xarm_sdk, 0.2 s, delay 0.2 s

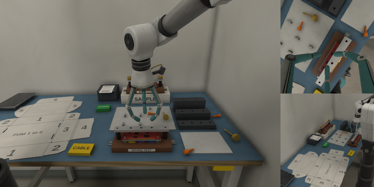R 302 -389 106, 15 -2 -99, -99 -9 -15, 43, tips 0 -27 200, 24 14 199, -24 14 199. Base. Camera -218 -435 435, 91 11 -41, 10 -99 -4
arm.set_servo_cartesian([301.6, -388.7, 106.0, -171.5, -1.9, -85.2])
arm.set_gripper_position(209)
arm.move_thumb(0.0, -27.4, 199.6)
arm.move_index(24.4, 14.0, 199.2)
arm.move_middle(-24.5, 13.8, 199.0)
base.move(0.0, 0.0, 0.0)

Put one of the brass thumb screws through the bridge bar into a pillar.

arm.set_servo_cartesian([391.1, -446.2, 94.9, -161.3, -0.5, -83.3])
arm.set_gripper_position(207)
arm.move_thumb(0.0, -27.1, 199.5)
arm.move_index(23.7, 14.2, 199.2)
arm.move_middle(-24.2, 14.2, 199.0)
base.move(-0.1, 0.1, 0.0)
